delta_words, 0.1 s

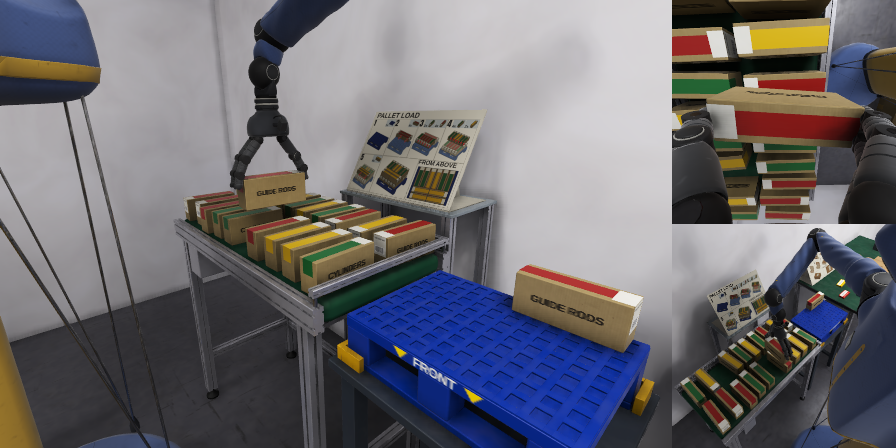R -176 171 981, 0 100 1, -82 0 -57, 152, tips 0 -97 173, 15 100 172, -15 100 172. Base. Camera 372, -1 30 96, 100 2 0

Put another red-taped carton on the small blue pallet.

R right 47 up 4 near 42 cw 7t500533510i500475509m500474509 B500500500
